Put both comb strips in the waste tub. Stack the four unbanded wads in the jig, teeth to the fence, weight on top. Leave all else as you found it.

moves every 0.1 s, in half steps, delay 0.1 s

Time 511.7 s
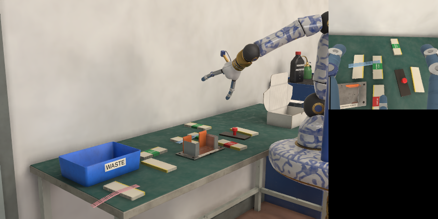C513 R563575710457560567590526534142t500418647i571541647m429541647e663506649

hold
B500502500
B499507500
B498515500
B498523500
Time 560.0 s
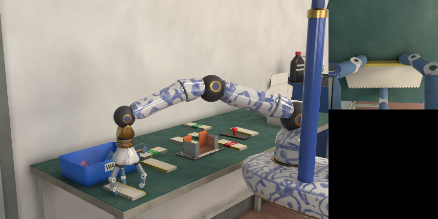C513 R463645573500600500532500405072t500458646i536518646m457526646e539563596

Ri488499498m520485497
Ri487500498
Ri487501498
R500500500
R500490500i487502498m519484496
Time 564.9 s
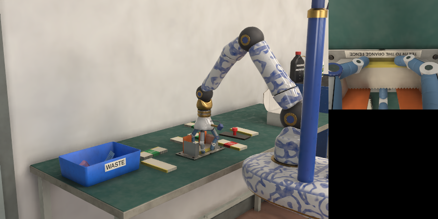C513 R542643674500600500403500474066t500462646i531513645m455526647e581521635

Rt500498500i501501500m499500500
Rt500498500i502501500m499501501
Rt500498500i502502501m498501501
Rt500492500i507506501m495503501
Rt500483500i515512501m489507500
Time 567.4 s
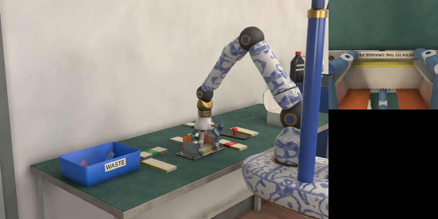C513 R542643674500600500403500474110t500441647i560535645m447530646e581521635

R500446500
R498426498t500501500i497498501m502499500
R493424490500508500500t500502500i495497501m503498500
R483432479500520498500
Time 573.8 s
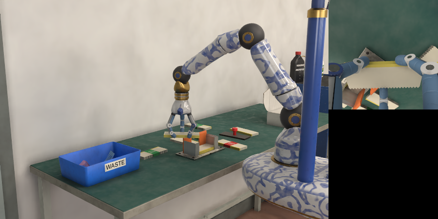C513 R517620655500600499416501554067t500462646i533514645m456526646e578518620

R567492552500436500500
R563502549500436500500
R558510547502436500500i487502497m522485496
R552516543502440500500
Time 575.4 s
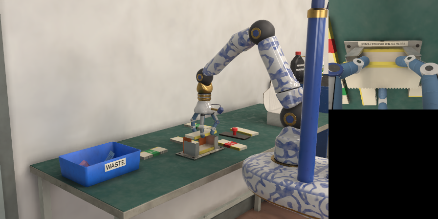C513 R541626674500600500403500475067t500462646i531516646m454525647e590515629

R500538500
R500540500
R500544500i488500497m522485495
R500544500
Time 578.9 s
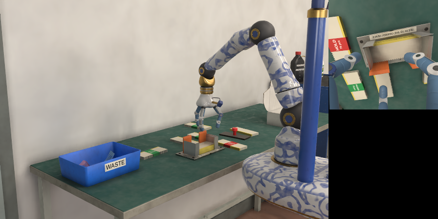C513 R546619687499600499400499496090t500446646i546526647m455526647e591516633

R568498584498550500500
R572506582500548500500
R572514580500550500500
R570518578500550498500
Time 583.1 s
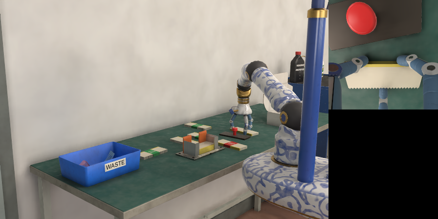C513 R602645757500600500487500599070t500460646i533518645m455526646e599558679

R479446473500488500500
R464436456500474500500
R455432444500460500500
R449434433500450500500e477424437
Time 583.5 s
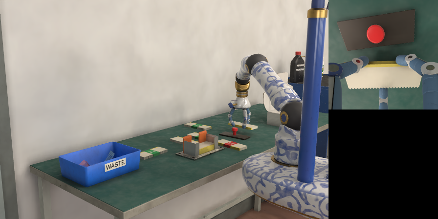C513 R597634752500600500477500597068t500461646i533515645m456526646e597548673

R448442427500446500500i487499497m521485496e481430435
R446450423500446500500
R444458419498450500500
R442466417498452498500
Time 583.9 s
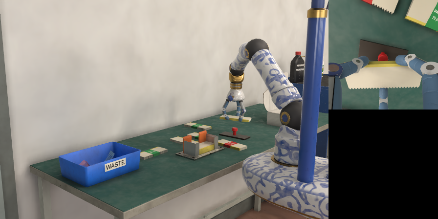C513 R586622736499600502442498581068t500461646i533515645m456526646e593532659

R441476413498454498500
R441484411500452500500i487500497
R441492411498452500500
R441500413498452500500
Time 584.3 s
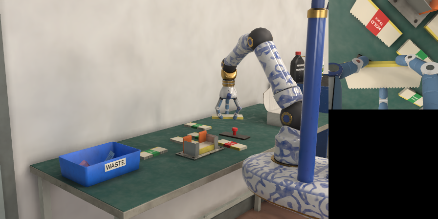C513 R574616718500600502417499556068t500461646i533515645m456526646e593521645

R439504413498452500500
R441508413498452498500i487501498m522485496
R440512415498450498500
R440516419498448500500
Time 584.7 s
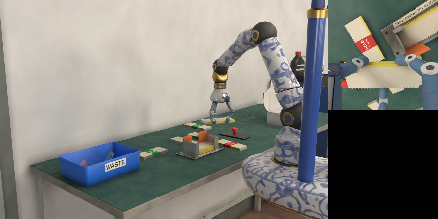C513 R560617699500600501403500523068t500461646i533515645m455526646e593516635

R440516421498446500500
R442518425498452500500
R448516431498464500500
R463510450498478502500
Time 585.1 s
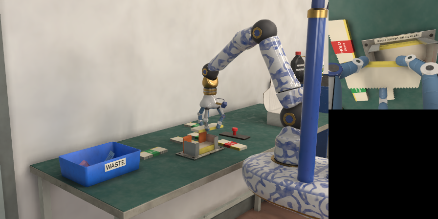C513 R547621682500600500401501484068t500461646i532516645m455526647e592515630

R476506469500488502500
R489502487
R496500496
hold
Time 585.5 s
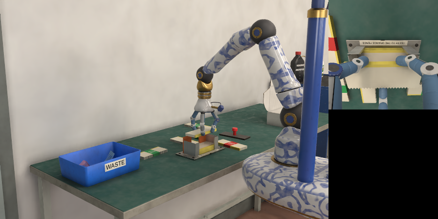C513 R542623674500600500404500473068t500461646i532516645m455526647e590515628

hold
R502512502i487502497m522485496
R502524502500502500500
R500534500
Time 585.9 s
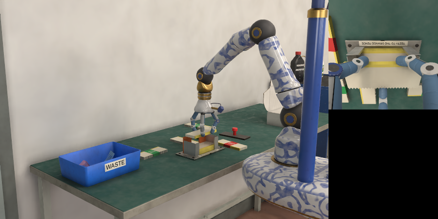C513 R542625674500600500403500474068t500461646i532516645m455525647e590515628

R500540498i490496497m524487496
R500544500
R500544502
R500536500
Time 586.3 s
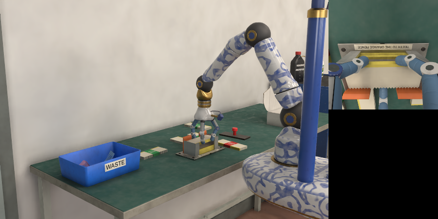C513 R542634674500600500403500474068t500461646i532515645m456526647e586517631

R500526500500500500500t500508498i491499498m517489497
Rt500503500i497500500m506496500
Rt500499500i500501500m499500500
R500502500t500499500i501501500m499501500
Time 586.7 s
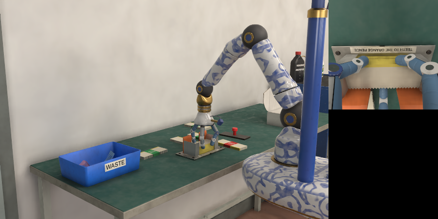C513 R542638674500600500403500475069t500461646i533514645m455527647e584519633

Rt500498500i502501500m499501500
Rt500497500i502502500m499501500
Rt500492500i507505500m496502500
Rt500484500i514511501m490505500
Rt500483500i514512501m490505500
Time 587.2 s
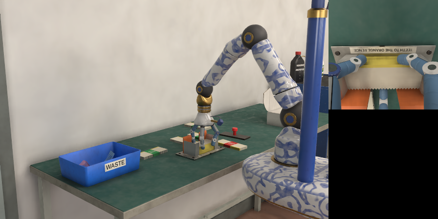C513 R541638674500600500403500475076t500457646i536516645m453528647e584519633

Rt500490500m494503500
Rt500497500m499500500
Ri502502500m502499500
Rm503498500
Rm504498500
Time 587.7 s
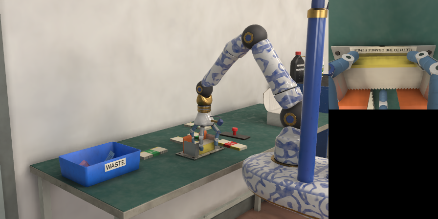C513 R541638674500600500403500474103t500442646i549528646m445532647e584519633

R502500500m505497500
R502498498
R502498498t500498500i502502500m501500500
hold
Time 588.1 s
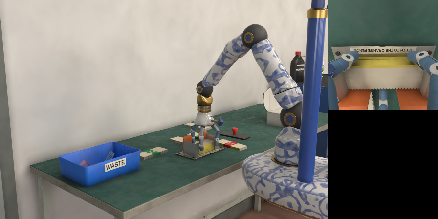C513 R542638674500600500403500474099t500442646i550528646m450529647e584519633

hold
hold
R500488500
R500474500
R500460502
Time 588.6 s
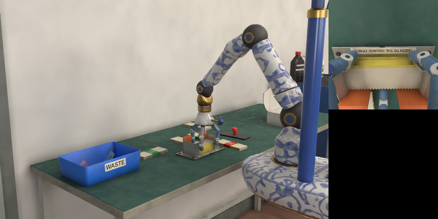C513 R542638674500600500403500474102t500441646i551530646m449530647e585519633

R500450506t500503500i497498500m502498500
R497458522498506498500t500504500i495497500m504497500
R494470542498512496500t500511500i487492500m512492500
R491480566498522496500t500501500i497498500m503499500
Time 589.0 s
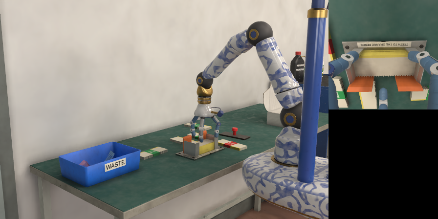C513 R542628676500600500403500476098t500443646i549529646m450529647e588517631

R490484584498528496500i502501500m498501500e466530536
R485494593500532496500
R479504595502530496500
R471516591502530500500
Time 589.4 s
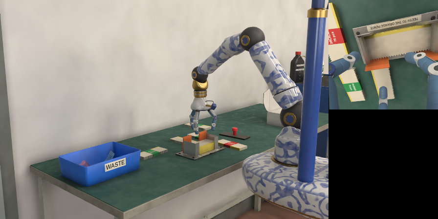C513 R540625690503600498400503492092t500445647i546527647m454527647e581523638

R464528582502528504500
R454538566504526504500
R455540548506524506500
R464532528504516506500
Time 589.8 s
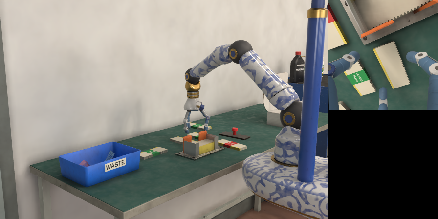C513 R532630710503600498401503516096t500444647i548528646m452528647e573536650

R477520515502508504500
R488510505
hold
hold
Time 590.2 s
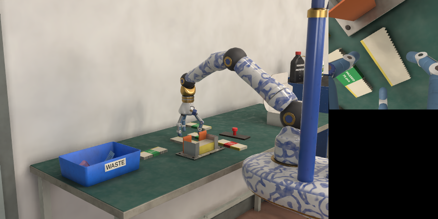C513 R526635715500600499403501524096t500444647i548528646m452528647e570542654

hold
R500508504
R498516506
R497528510502502500500
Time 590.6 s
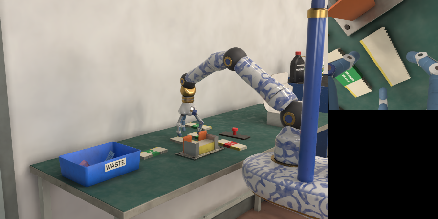C513 R526636715500600500403500524096t500444647i548528646m452528647e570542654

R497536512
R498532508500502500500
R498526504t500503500i497498500m502499500
R500520502t500509500i492496500m507496500
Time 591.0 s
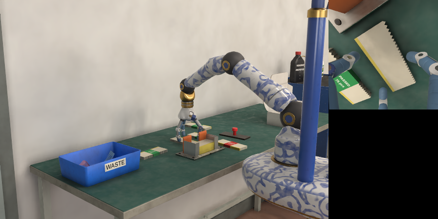C513 R526642717500600500403500525096t500444647i548528646m452528647e568547656

R500516500t500512500i489494500m510494500
R500508500t500511500i489494500m510494500
Rt500499500i502501500m511494500
Rm511495500
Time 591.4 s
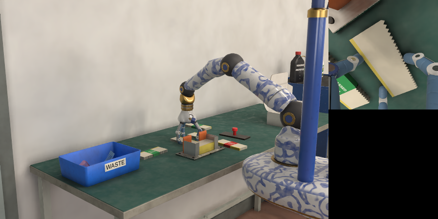C513 R525645717500600500403500525082t500453647i543525647m456525647e568548657

Rm511495500
Rt500504500i495497500m504498500
Rt500511499i487493499m509495498
Rt500516498i480489497m516491496
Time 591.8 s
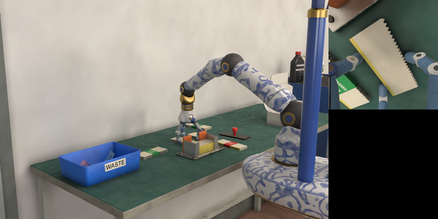C513 R525645718500600501403499526082t500451647i545526646m460523647e568548657

Rt500514497i480489496m517491496
R502504500i481488497
Rt500509498
Rm512499498
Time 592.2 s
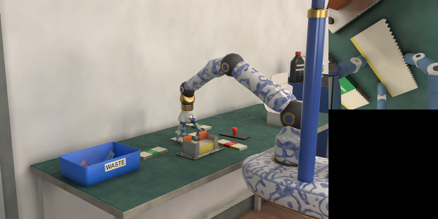C513 R525645717499600500403500525071t500459646i543526646m465516645e568548657

hold
R502500500
R502490500
R502472500500502498500
R500450496500512500500
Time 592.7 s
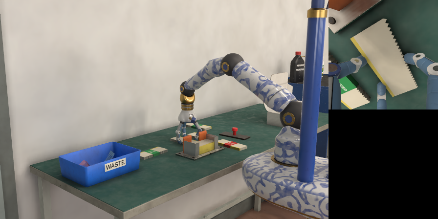C513 R526644717500600500403500526070t500459646i543526646m465516645e568548657

R502434494500526500500m512500498
R505430486500542500500
R509436478500556498500
R516440463500564498500
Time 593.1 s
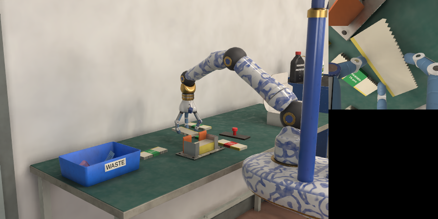C513 R526631715500600500412500548070t500459646i544526646m465516645e570542653

R521442449500564500500m512501498
R527452437500564500500
R530464429498564500500
R532480426498564500500
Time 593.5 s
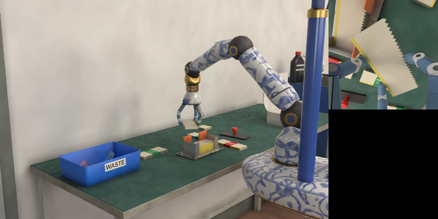C513 R530621705500600501440499580071t500459646i544526646m466517645e573530641

R534490424498564498500
R532500426498564498500
R530508429500564498500e519472445
R527514435500560500500e515480453
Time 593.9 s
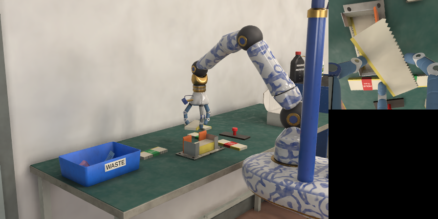C513 R538618687500600500490500600071t500459646i544526646m466517645e578520628

R523518443498554500500i480489497m512501498
R518518457498536498500
R514516471500520498500
R507508484500508500500
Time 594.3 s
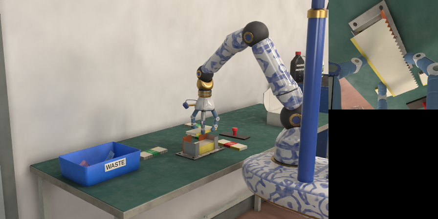C513 R542622676500600500524500597071t500460646i544526647m466517645e581516620

R502502496
hold
hold
R494508498500498500500
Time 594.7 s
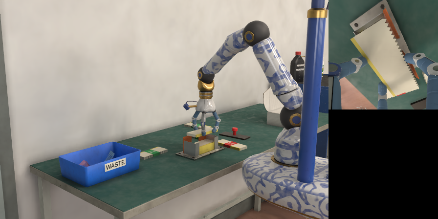C513 R543623675500600500526500597071t500460646i544526647m466518645e582516619

R490518497500496500500
R492528500t500506499i479489496m513501498
R496532500
R500536500
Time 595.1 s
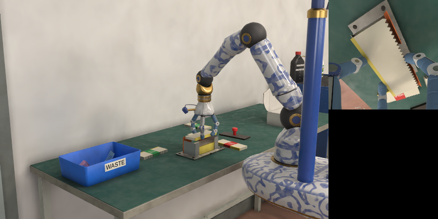C513 R542628675500600500524500597071t500460646i544526647m466518646e580517620

R500536498
R500530500
R500520500t500504499i484492498m509499498
R502510500t500502500i495497500m503500500
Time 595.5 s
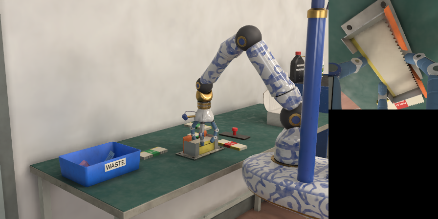C513 R541635675500600500524500597071t500460646i544527647m466518646e576520622

Rt500499500i501500500m500501500
R500502498t500499500i501501500m499501500
Rt500498500i501501500m498502500
Rt500497500i501501500m498502500
Rt500492500i504502500m493505500
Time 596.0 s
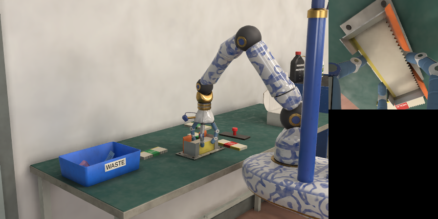C513 R542635674500600500524500597075t500458646i546528646m464518646e576520622

Rt500487500i510505500m487509500
Rt500487501i509504500m488509501
Ri505502500
Ri500499500
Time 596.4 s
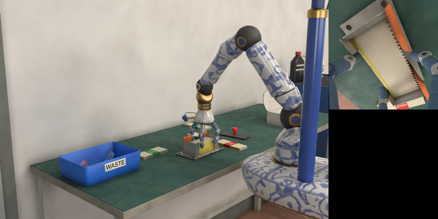C513 R542636674500600500524500597099t500445646i555532647m453527646e575520622

Ri497498500
Ri496497500m499501500
Ri496497500
Ri497498500
R502498498
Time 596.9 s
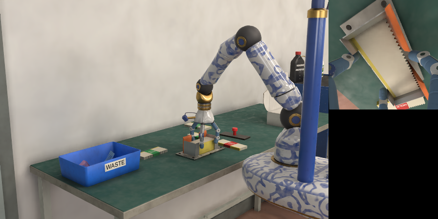C513 R542635674500600500524500597100t500443647i551529646m451529647e575520622

R502498496t500498500i501501500m498501500
Ri501501500
hold
hold
R500488500
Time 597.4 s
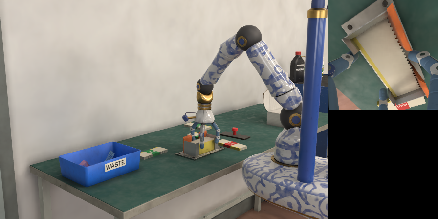C513 R542635674500600500524500597102t500441647i551530647m449529647e576520622

R500474500t500504500i497498500m502499500
R504458506t500509500i493496500m507496500
R507446518502498500500t500512500i489494500m510494500
R518442539508492502500i489494500m510494500
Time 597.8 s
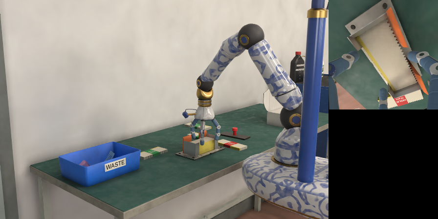C513 R542632674500600500524500597100t500443647i550529646m450529647e578518621

R533446558514488503500t500506500i490494500m510494500
R548458573518484503500t500504500i490494500m510494500
R556472577522482503500t500508500i490494500m510494500
R562486577522482501500t500512500i491495500m510494500
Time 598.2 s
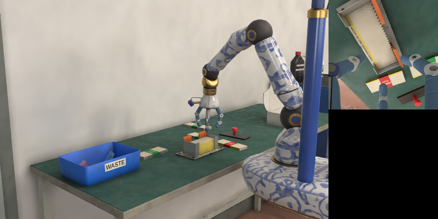C513 R549619686497600509516492598071t500454647i537521647m463521647e586514621

R566494576522484501500t500512500i496497500m505497500
R568504576522484501500t500506500i497498500m504498500
R568510574522482501500t500503499i497498499m504498499
R568516572522482499500t500506498i490494497m510494497
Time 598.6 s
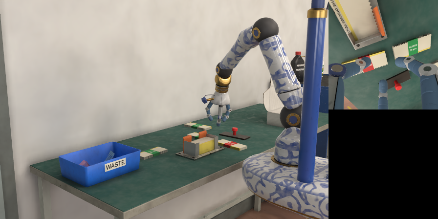C513 R563618703494597524503476597051t500467647i529517647m471517647e592513624

R568522572524482499500t500501500i499500500m501500500
R568526572528480499500m498501501
R568530570528480497500t500498501
R561532565526482497500
